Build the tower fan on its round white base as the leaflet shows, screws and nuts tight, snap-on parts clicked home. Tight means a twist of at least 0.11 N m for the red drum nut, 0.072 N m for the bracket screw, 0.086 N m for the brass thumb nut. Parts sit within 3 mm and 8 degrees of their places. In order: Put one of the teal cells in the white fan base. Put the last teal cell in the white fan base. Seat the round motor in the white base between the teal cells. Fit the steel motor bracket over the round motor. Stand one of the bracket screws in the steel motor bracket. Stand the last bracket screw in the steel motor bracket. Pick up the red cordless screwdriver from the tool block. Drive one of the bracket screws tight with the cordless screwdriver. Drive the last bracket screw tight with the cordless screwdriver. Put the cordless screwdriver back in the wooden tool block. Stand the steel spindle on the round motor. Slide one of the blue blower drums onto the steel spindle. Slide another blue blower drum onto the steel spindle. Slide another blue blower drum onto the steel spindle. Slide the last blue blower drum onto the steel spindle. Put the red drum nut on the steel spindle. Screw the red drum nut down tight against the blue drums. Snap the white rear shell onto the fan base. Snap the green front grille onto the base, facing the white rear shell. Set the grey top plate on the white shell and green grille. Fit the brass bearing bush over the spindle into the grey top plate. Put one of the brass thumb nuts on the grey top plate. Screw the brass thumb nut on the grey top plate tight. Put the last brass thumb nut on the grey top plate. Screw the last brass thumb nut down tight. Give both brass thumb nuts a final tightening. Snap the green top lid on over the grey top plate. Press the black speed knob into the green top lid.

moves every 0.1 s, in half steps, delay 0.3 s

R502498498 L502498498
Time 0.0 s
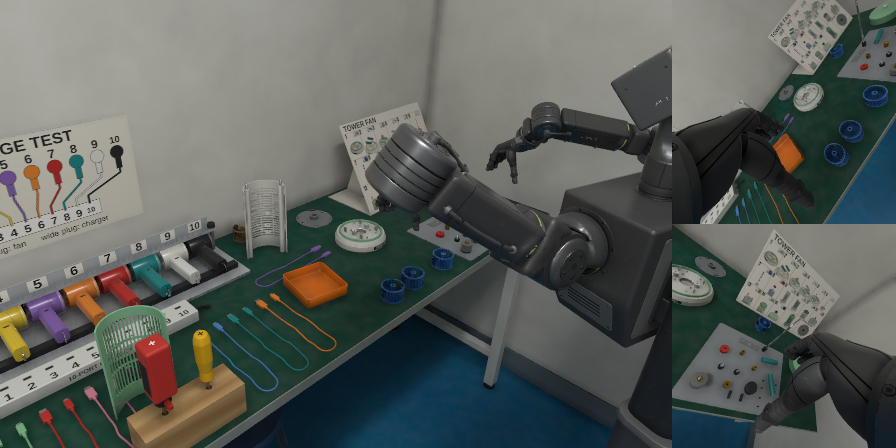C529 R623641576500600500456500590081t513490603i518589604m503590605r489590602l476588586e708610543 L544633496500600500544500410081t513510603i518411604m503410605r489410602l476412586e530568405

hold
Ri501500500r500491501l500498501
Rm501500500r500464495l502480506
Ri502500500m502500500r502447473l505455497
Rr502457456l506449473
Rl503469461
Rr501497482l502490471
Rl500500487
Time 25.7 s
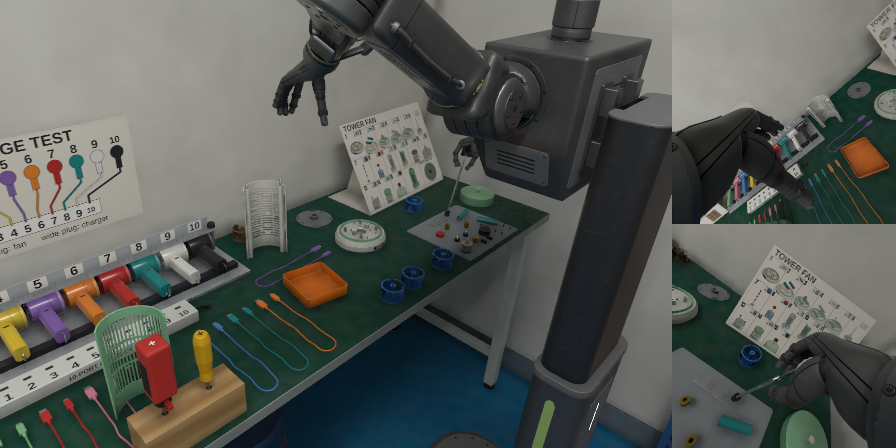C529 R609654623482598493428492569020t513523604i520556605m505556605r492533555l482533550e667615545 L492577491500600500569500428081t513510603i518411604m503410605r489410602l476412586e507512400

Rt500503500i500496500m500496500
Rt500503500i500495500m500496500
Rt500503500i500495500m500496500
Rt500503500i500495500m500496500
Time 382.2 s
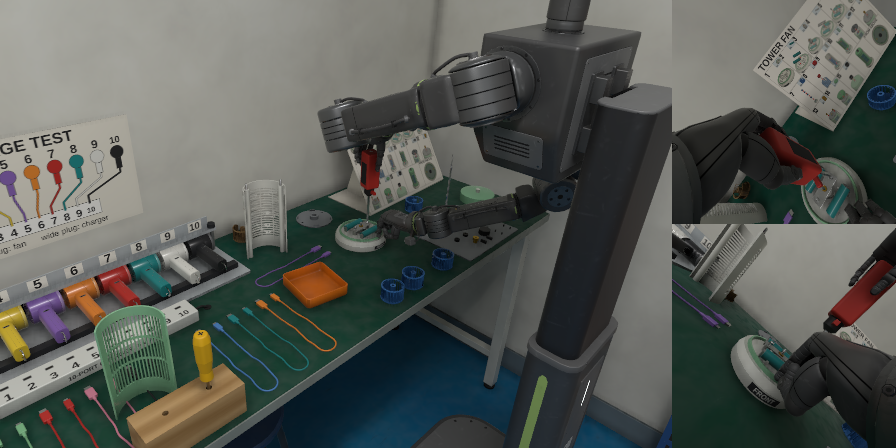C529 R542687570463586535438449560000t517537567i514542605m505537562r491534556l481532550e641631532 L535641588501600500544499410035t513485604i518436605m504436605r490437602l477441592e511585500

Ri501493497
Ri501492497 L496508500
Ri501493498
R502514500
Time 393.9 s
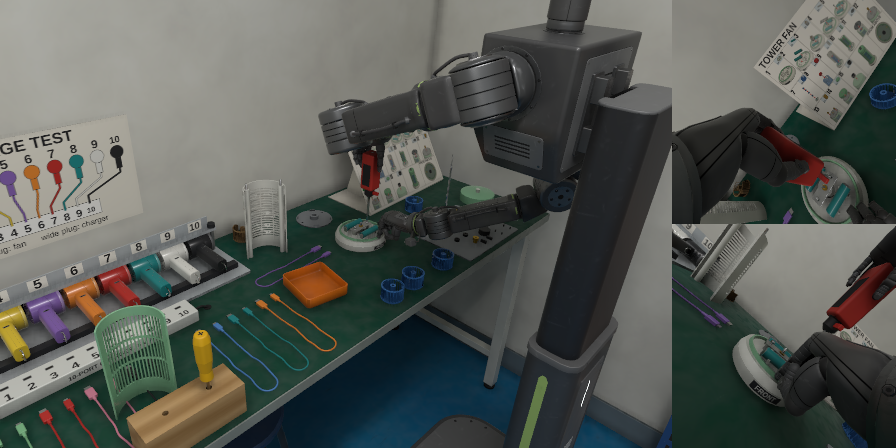C529 R542688569463586535438449560000t517537567i514543605m505537563r491534556l481532550e641631532 L535642588501600500545499411033t524483604i514435605m502439604r490443601l477441592e511586500

Li505531490r500503500
hold
L500510502
Li506532489m503511496r501502500
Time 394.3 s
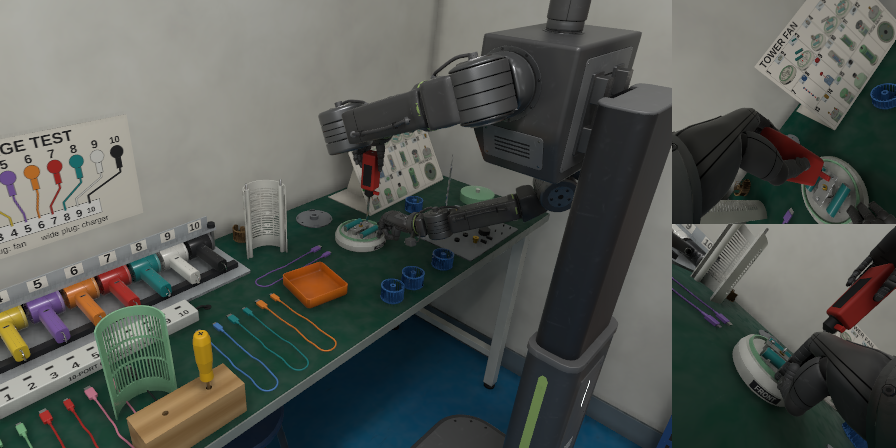C529 R542688569463586535438449560000t517537567i514543605m505537563r491534556l481532550e641631532 L535642588500600500546500411031t526481604i511435605m501440604r489445601l477441592e511586500

Ri499505500
hold
Ri499504500 Lm503511497r500501500
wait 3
L500512500
hold
Ri499504500
L500510502
Ri499504500 L502510502498504500500
Ri499504500
Ri499504500
Ri499504500 L500512500
hold
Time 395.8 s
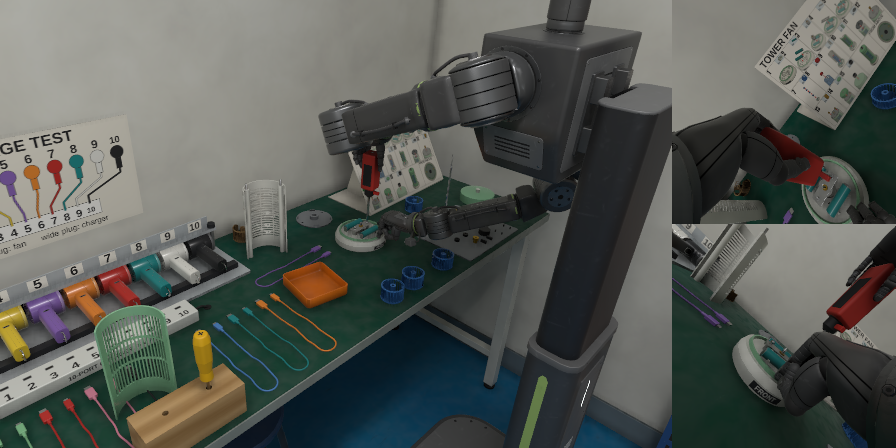C529 R542687569463586535438449560000t517537567i514543605m505537563r491534556l481532550e641631532 L535642588500600500546500411031t526481604i511435605m502440604r490445602l477441592e511586500

L500510500
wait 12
Li506531490m503510497r501502499
Ri500503500
hold
Li500527492m501509497r500505498
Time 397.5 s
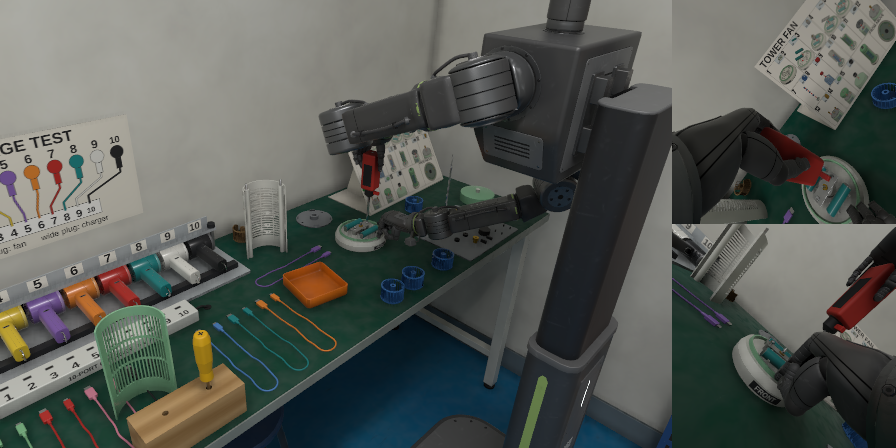C529 R542687569463586535438449560000t517537567i514543605m505537563r491534556l481532550e641631532 L535642588500600500546500411031t526481604i511435605m502440604r490445602l477441592e512586500

R500514504
hold
Li500529491r501506498
hold
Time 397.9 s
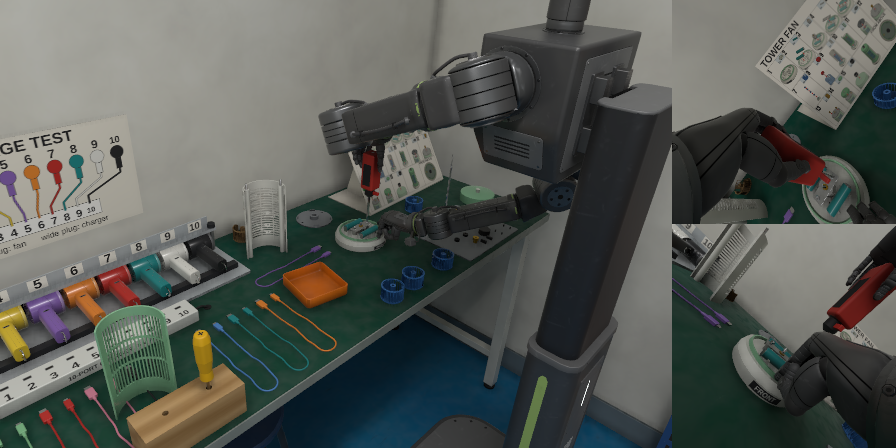C529 R542687569463586535438449560000t517537567i514543605m505537563r491534556l481532550e641631532 L535642588500600500546500411034t524484604i518435606m504439605r490444602l477441592e512586500

hold
hold
Ri499503500
hold
hold
L500512502
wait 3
Ri500502500 L498512502498482500500
L498510502498462500500
Ri500502500 L498506502500456500500
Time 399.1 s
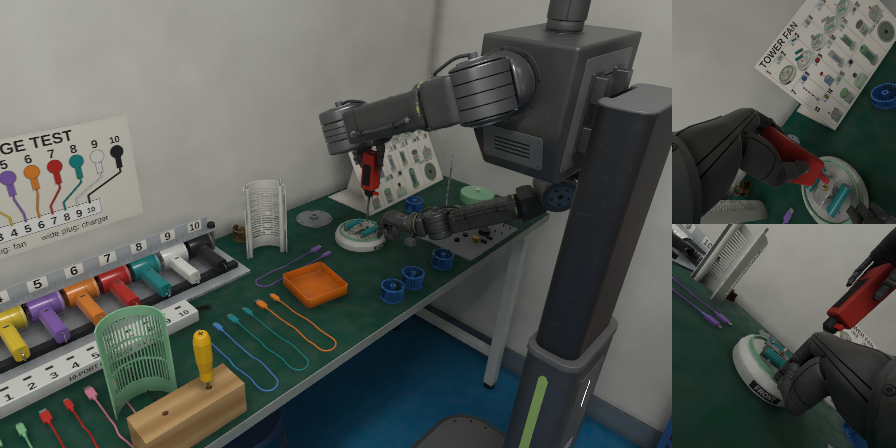C529 R542687569463586535438449560000t517537567i514543605m505537563r491534556l481532550e641631532 L535642588500600500546500411034t523484604i516435605m504439604r490444601l477441592e512586500

Ri500502500 L498500502500464500500e518496520
Ri500502500 L498490502500478500500e504476519
L496478502t492457480i500526491m501511497r501508497e490458515
L487470490500504500500e470452498
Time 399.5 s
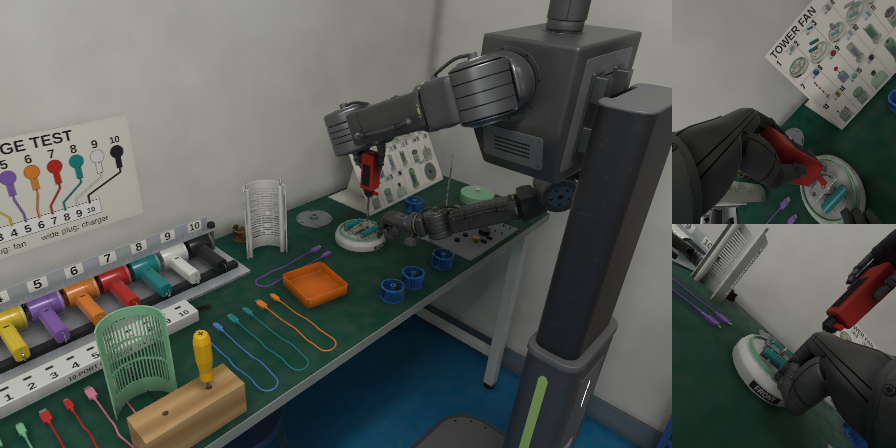C529 R542687569463586535438449560000t517537567i514543605m505537563r491534556l481532550e641631532 L535642588500600500562499421035t517485604i517436605m504438605r490441602l477441592e514587502

Ri499503500 L476466479500516498500e454456478
R502512502i499503500 L466468466502528498500t504456480i499526492m499513496r499506498e442464459
Ri499503500 L459474457502534498500
R504514504 L453480454502538498500
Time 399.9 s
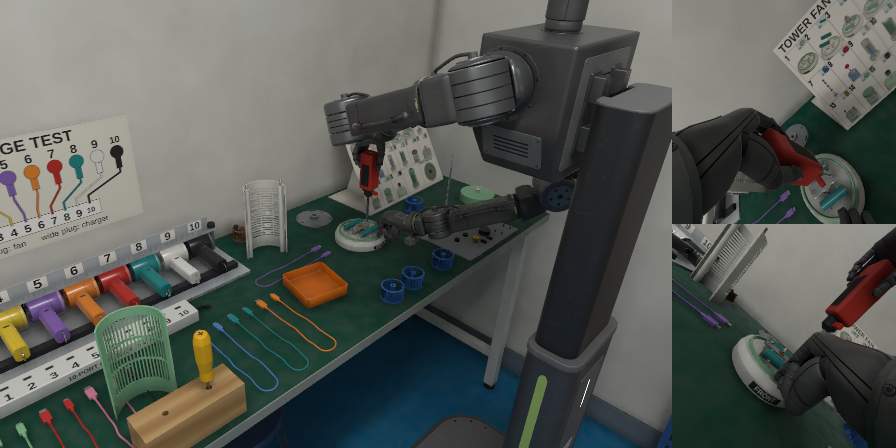C529 R542687569463586535438449560000t517537567i514542605m505537563r491534556l481532550e641631532 L534641588501600499567499426036t514485604i518436605m505437605r491439602l477441592e514583504

R502512504i499503500 L453488454502538498500
L468484466502528498500t495459481i502529491e462498445
R500502500i500501500 L482492478e480502467
R504506498 L495498489t495459481
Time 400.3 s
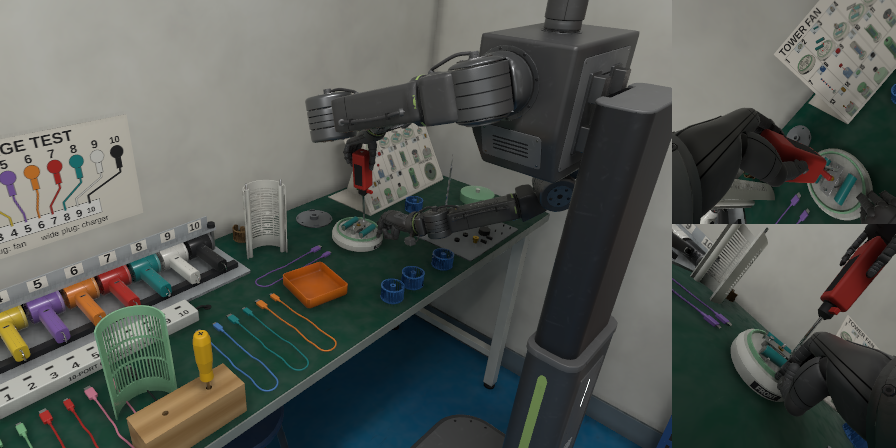C529 R542688570463586535438450560000t517537567i514543605m505537562r491534556l481532550e641631532 L527638581501600500553500415034t522483604i515435606m503438605r489442601l477441592e505579497

R502508498
R502510498 L502502498t495459480
R502512500
hold
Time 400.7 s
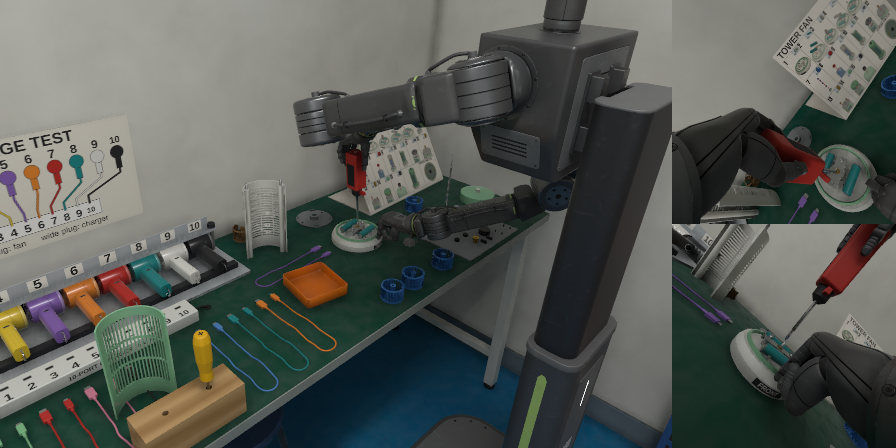C529 R542689570464586535438450560000t517537567i514541605m505537563r491534556l481532550e640631532 L524637578502600501544500410034t520483604i515435606m503438606r489441601l477441592e500579490

hold
Lt497458480i502528491r501505499
hold
Ri500500499
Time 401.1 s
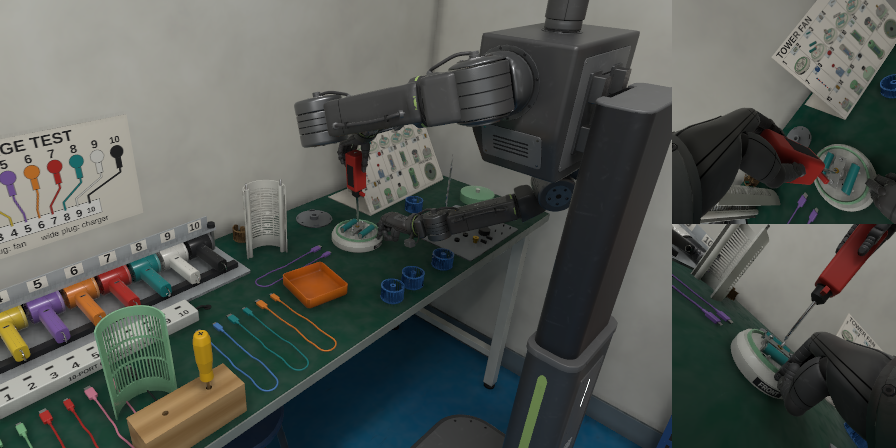C529 R542689570463586535438449560000t517537567i514542605m505537563r491534556l481532550e640631532 L524637578502600501544500410035t518484604i515435606m502437606r489440601l477441592e500579489

L500500500
hold
Ri500499499
hold
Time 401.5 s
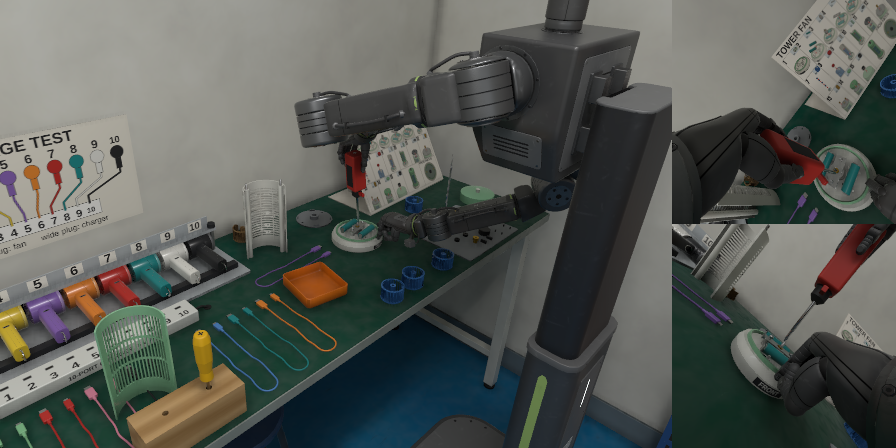C529 R542689570463586535438449560000t517537567i514542605m505537563r491534556l481532550e640631532 L524637578502600501544500410035t515484604i516435606m503437606r489438602l477441592e500579489

Ri500500499
R502512500
hold
L500496500498502502500
L500492498495502505500
L500492498495500507500
L500494496495500509500t501458481m501515495
Ri500501500 L500498496495500511500
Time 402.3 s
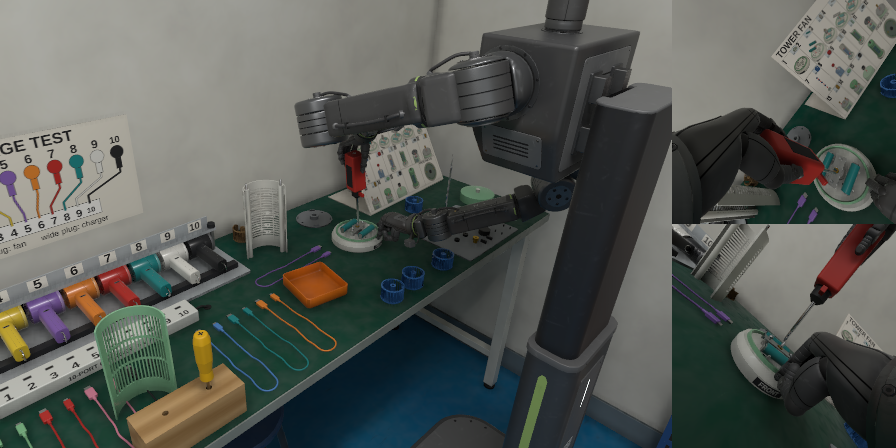C529 R542689570463586535438449560000t517537567i514542605m505537563r491534556l481532550e640631532 L524638578502600501544500410035t514484604i516435606m503437606r489438602l477441592e500579490

L500504496495500511500
L500506498495500509500
hold
hold
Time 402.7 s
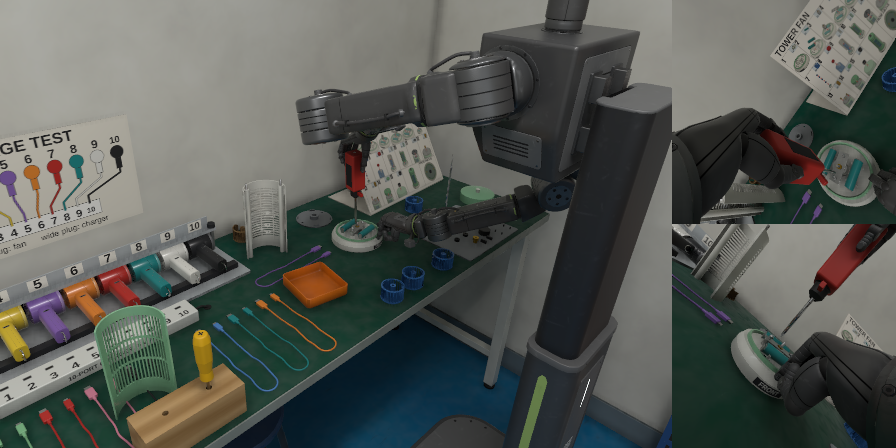C529 R542689570463586535438449560000t517537567i514542605m505537563r491534556l481532550e640631532 L524637577497600498544499410035t514484604i516436606m503437606r489438602l477441592e500578491

Lt502458480i501527492
hold
hold
L500498498
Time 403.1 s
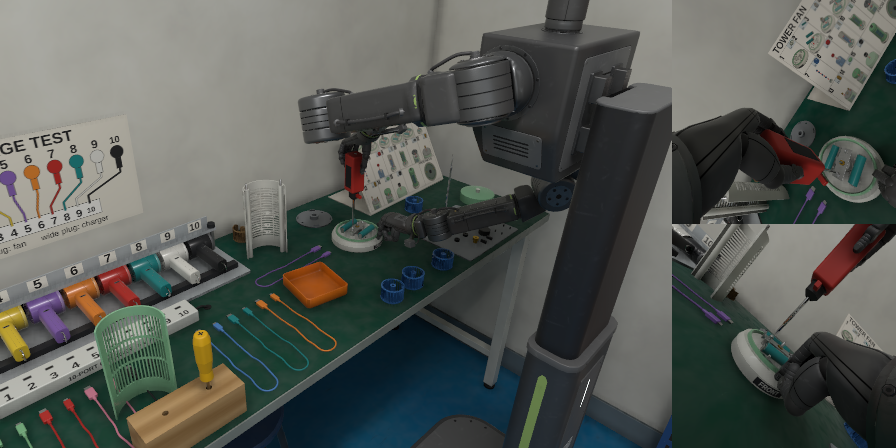C529 R542689570463586535438449560000t517537567i514543605m505537563r491534556l481532550e640631532 L524638577493600496544499410035t514484604i516436606m503437606r490438602l477441592e501578492

L500500498500500502500
L498504498
L500506500t503457480
L500506500
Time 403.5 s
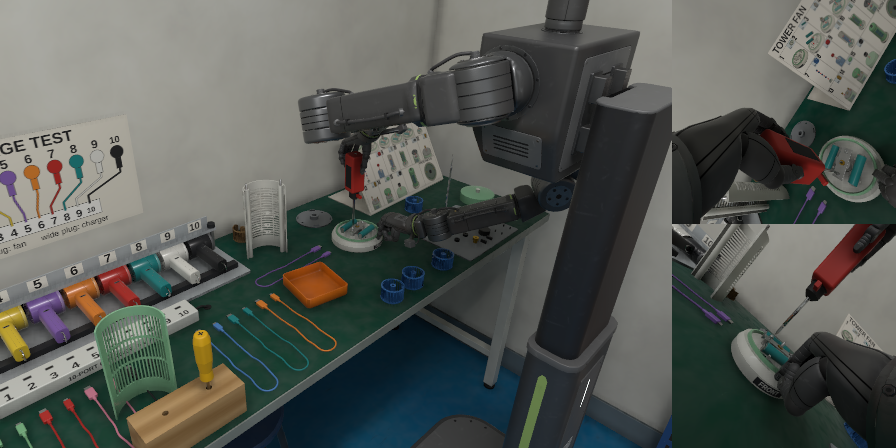C529 R542689570463586535438449560000t517537567i514543605m505537563r491534556l481532550e640631532 L524638577493600496544499410035t515484604i518436606m503437606r490438602l477441592e501578492

L500506500
hold
hold
hold
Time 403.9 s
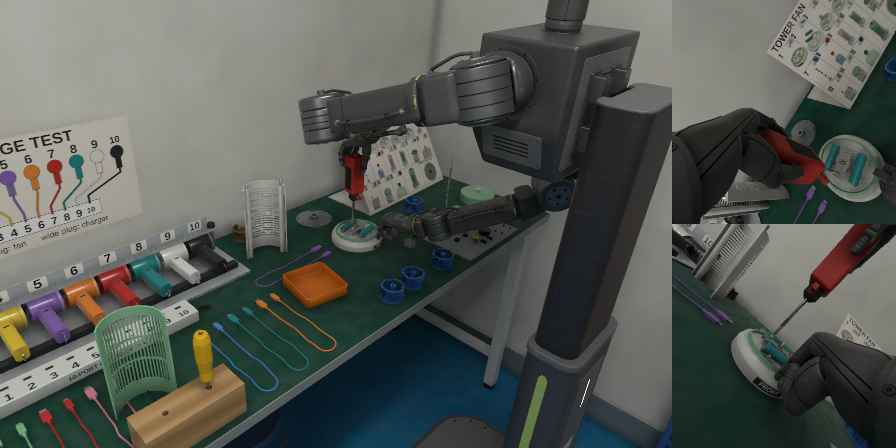C529 R542689570463586535438449560000t517537567i514543605m505537563r491534556l481532550e640631532 L524639577492600496544499410035t515484604i518436606m503437606r490438602l477441592e501579492

hold
L500500500
L500504500
L500508500t503457480r500506499
L500512500
L500514500
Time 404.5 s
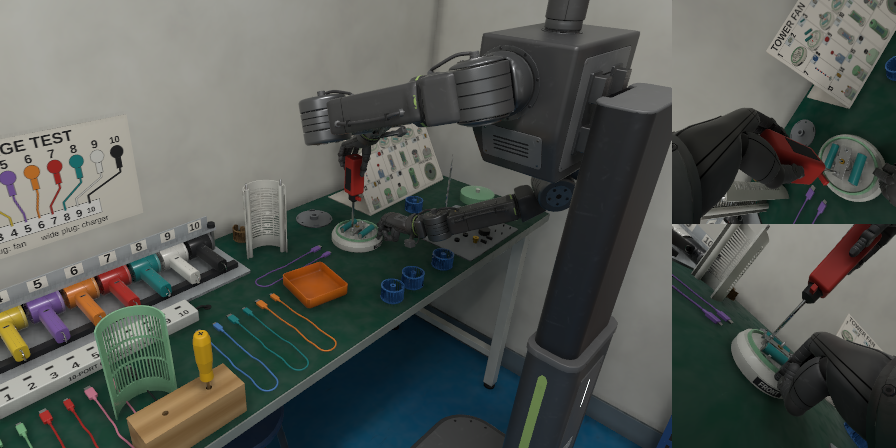C529 R542689569463586535438449560000t517537567i514543605m505537563r491534556l481532550e640631532 L523640576492600496544499410035t515484604i518436606m503437606r490438602l477441592e502579492

R500512502 L500512500
hold
L498508500
hold
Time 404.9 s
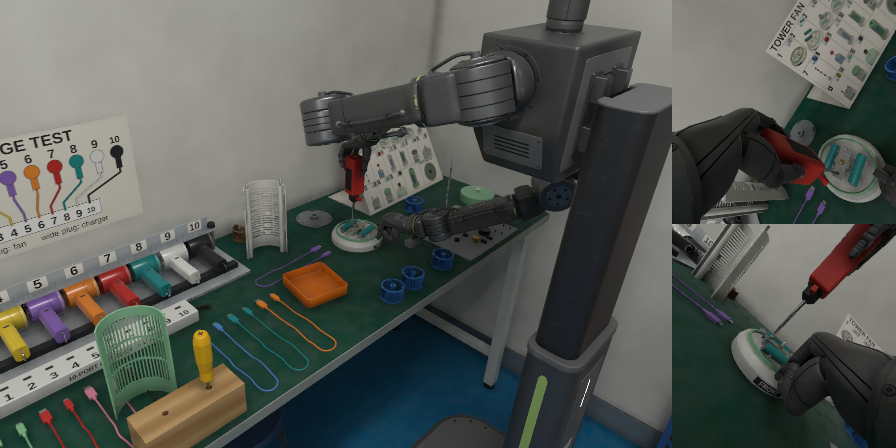C529 R542689569463586535438449560000t517537567i514543605m505537563r491534556l481532550e640631532 L524640577492600496544500410035t516484604i518436606m503437606r490439602l477441592e502580492

L498510500
hold
Ri500499499
hold
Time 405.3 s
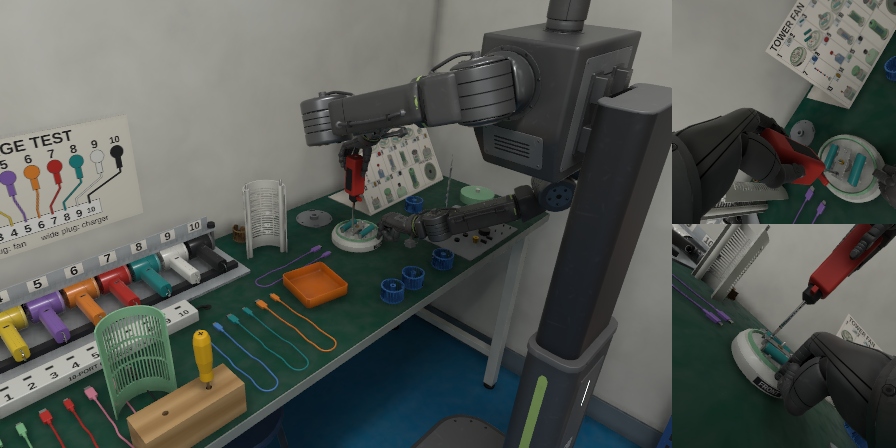C529 R542689569463586535438449560000t517537567i514543605m505537563r491534556l481532550e640631532 L524640577492600496544500410035t517484604i518436606m503437605r490439602l477441592e502580492

hold
hold
hold
hold
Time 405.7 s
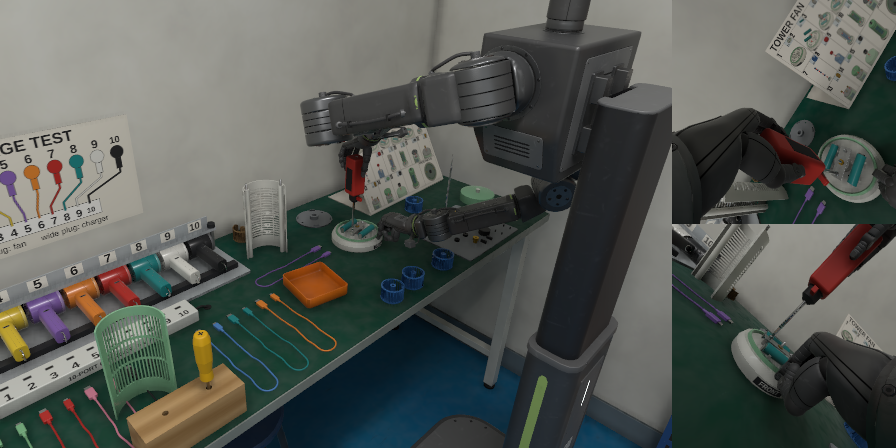C529 R542689569463586535438449560000t517537567i514543605m505537563r491534556l481532550e640631532 L524640577492600496544500410035t517484604i518436606m503437605r490439602l477441592e502580492

hold
L498510498
hold
hold
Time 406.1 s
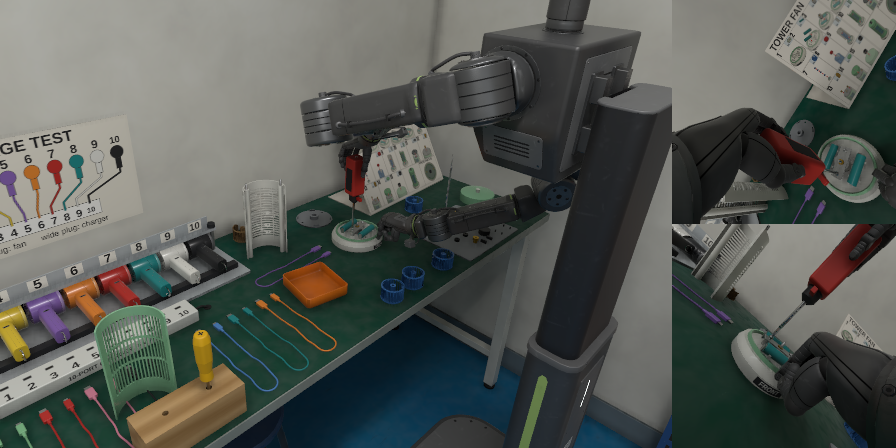C529 R542689569463586535438449560000t517537567i514543605m505537563r491534556l481532550e640631532 L524641577492600496544500410035t517484604i518436606m503437605r490439602l477441592e502580492

hold
hold
hold
hold
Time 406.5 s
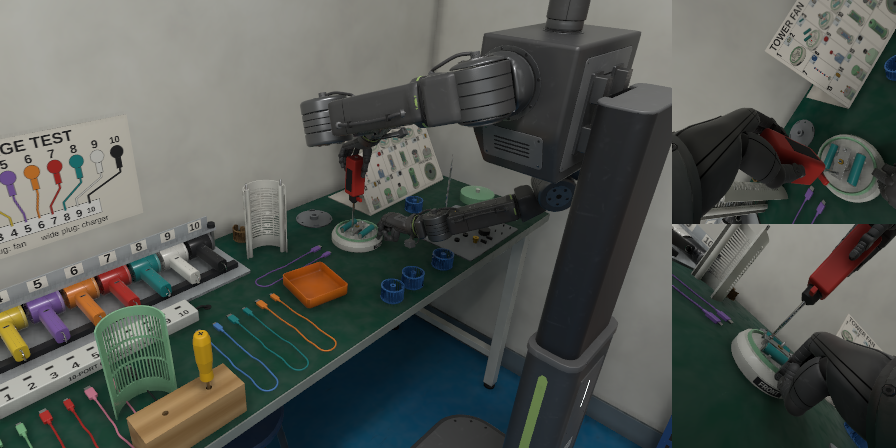C529 R542689569463586535438449560000t517537567i514543605m505537563r491534556l481532550e640631532 L524641577492600496544500410035t517484604i518436606m503437605r490439602l477441592e502580492

L498510500
hold
hold
hold
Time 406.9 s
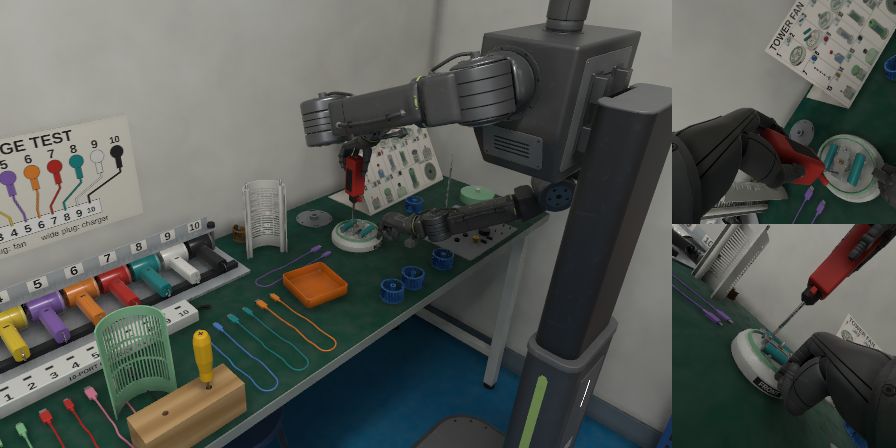C529 R542689569463586535438449560000t517537567i514543605m505537563r491534556l481532550e640631532 L524641577492600496544500410035t517484604i518436606m503437605r490439602l477441592e502580492

hold
hold
L498510500
hold
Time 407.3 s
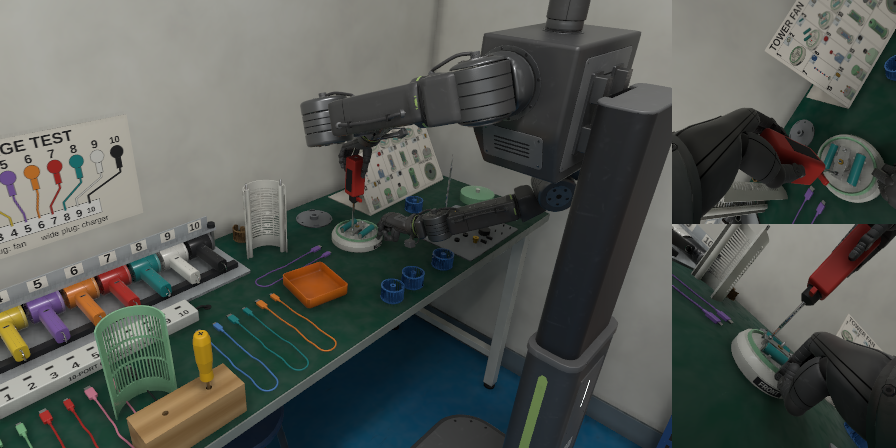C529 R542689569463586535438449560000t517537567i514543605m505537563r491534556l481532550e640631532 L524641577492600496544500410035t517484604i518436606m503437605r490439602l477441592e502580492

hold
hold
L496510498
Lt503457480i499527491m501514495r501506499
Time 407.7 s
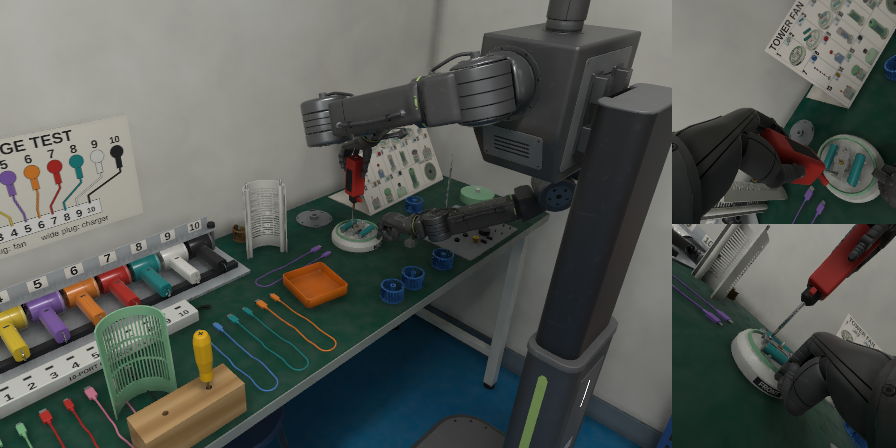C529 R542689569463586535438449560000t517537567i514543605m505537562r491534556l481532550e640631532 L524641577492600496544500410035t517484604i518436606m503437605r490439602l477441592e502580492

Ri500499499
L498510500
hold
hold
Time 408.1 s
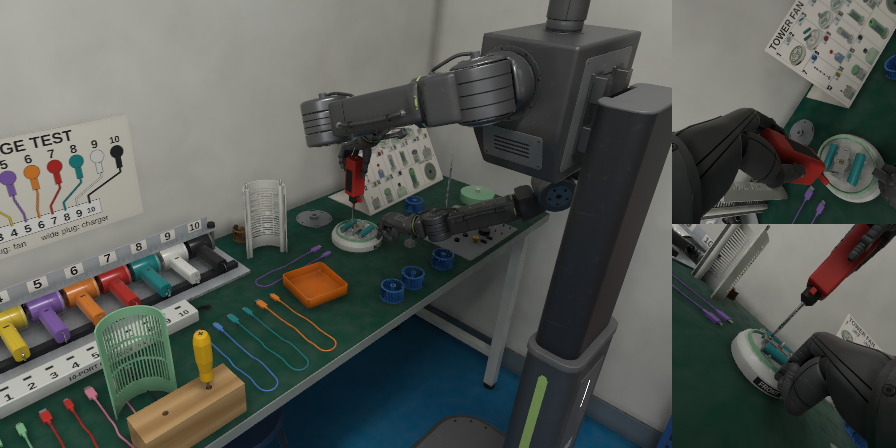C529 R542689569463586535438449560000t517537567i514543605m505537563r491534556l481532550e640631532 L524641577492600496544500410035t518484604i516436606m504438605r490440602l477441592e502580492

hold
Lt498458480
hold
L498510500
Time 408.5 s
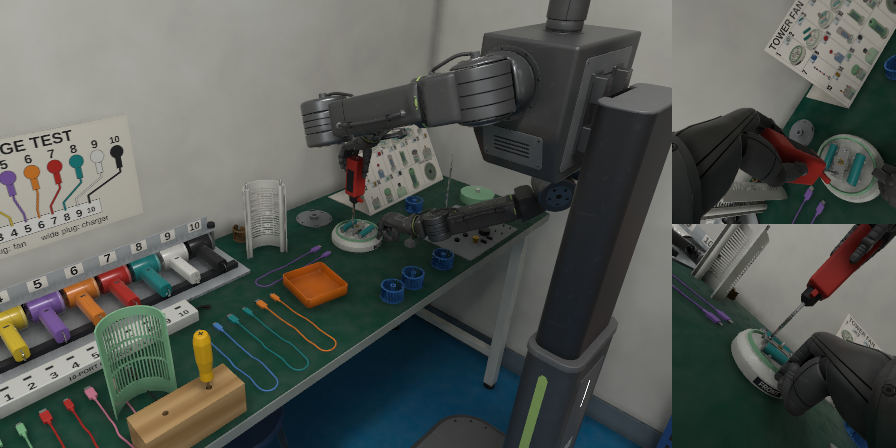C529 R542689569463586535438449560000t517537567i514543605m505537563r491534556l481532550e640631532 L524641577492600496544499410034t521484604i516436605m504438605r490441601l477441592e502580492

Lt497458480
hold
hold
hold
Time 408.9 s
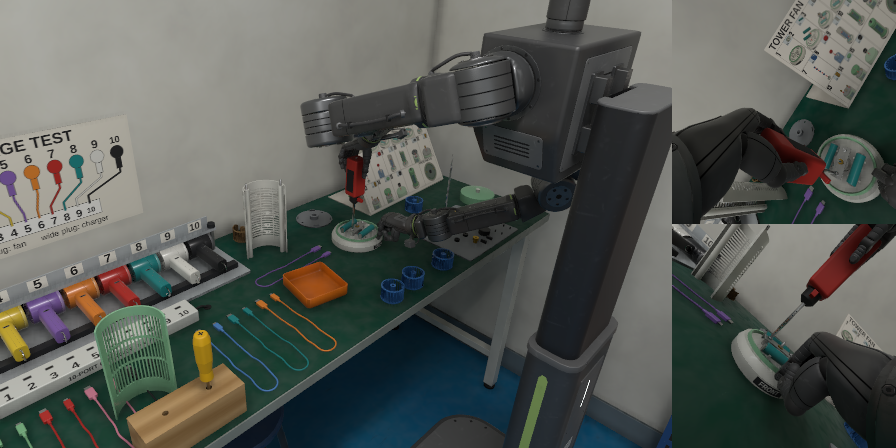C529 R542689569463586535438449560000t517537567i514543605m505537563r491534556l481532550e640631532 L524641577492600496544499410034t521484604i516436605m504438605r490441601l477441592e502580492

Lt496458480
hold
Ri500498499 L498510498
hold
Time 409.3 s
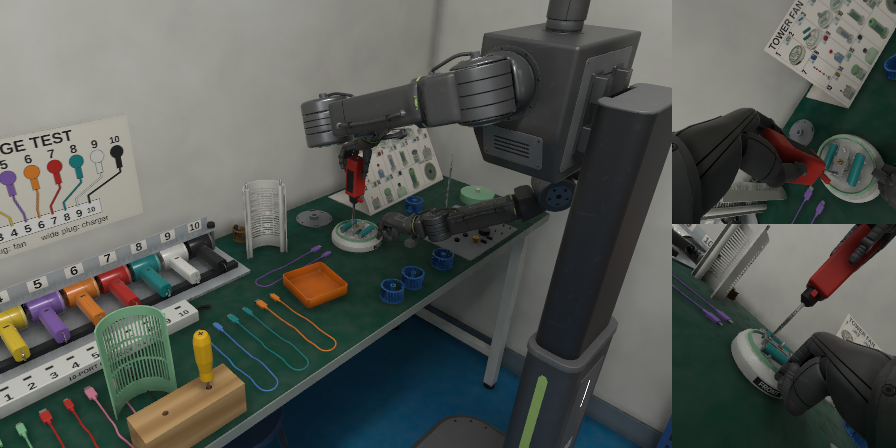C529 R542689569463586535438449560000t517537567i514543605m505537563r491534556l481532550e640631532 L524642577492600496544499410034t520484604i516436605m504438605r490441601l477441592e502581492

Lt493458481r500503500
hold
Lt485460481m502510496r499503500
hold
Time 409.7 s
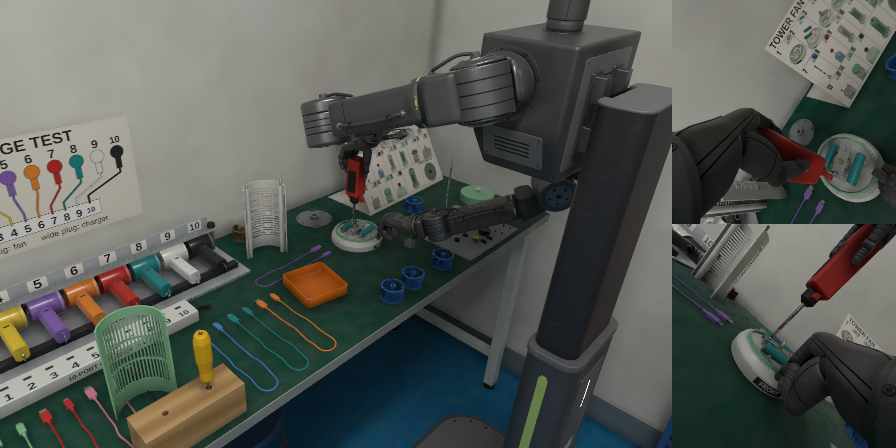C529 R542689569463586535438449560000t517537567i514543605m505537563r491534556l481532550e640631532 L524642576492600496545500411032t526482603i514435605m503440605r491444601l477441592e502581492

Lt481461481i504529491r500503499
Lr500499500
hold
L500510502
Li506530490m502511496r500501500
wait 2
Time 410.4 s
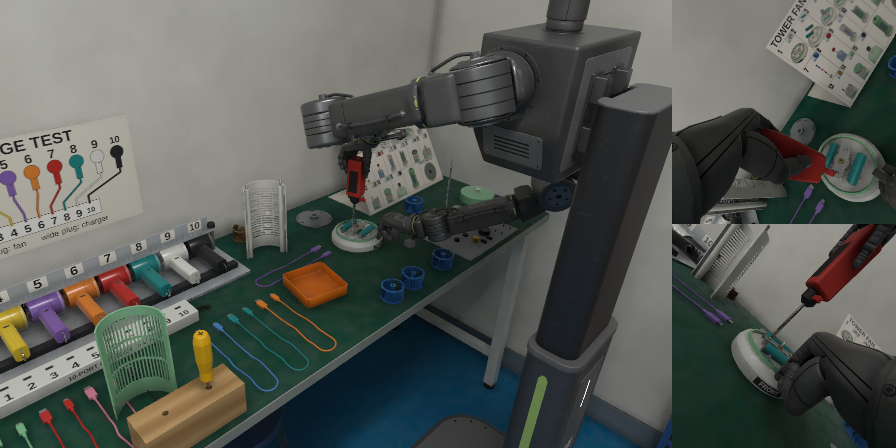C529 R542689569463586535438449560000t517537567i514543605m505537562r491534556l481532550e640631532 L524642576492600496546500411030t529480603i511435605m502440604r490446601l477441592e502581492

L502508502i502529492
hold
Li502531490m502511497
hold
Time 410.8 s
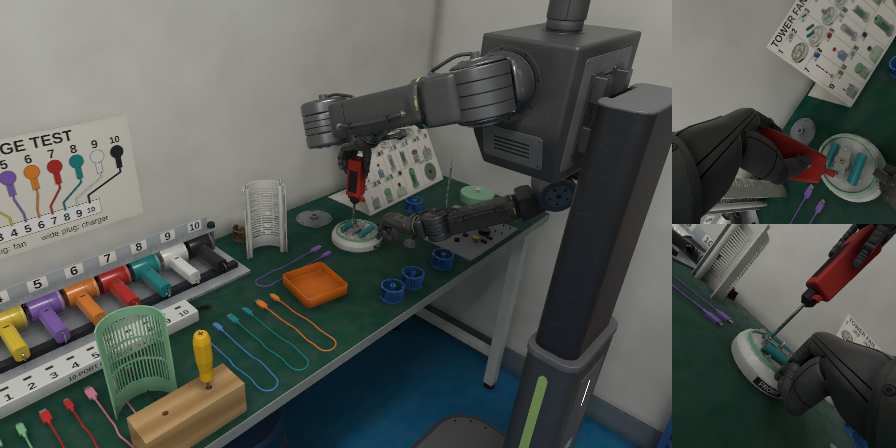C529 R542689569463586535438449560000t517537567i514543605m505537563r491534556l481532550e640631532 L523642576492600496546500411031t529481603i515434605m503440604r490446601l477441592e502581492

hold
L498508502500484500500
L498508504500466500500
L498506504500458500500e521504527
L498500504498462500500e517486530
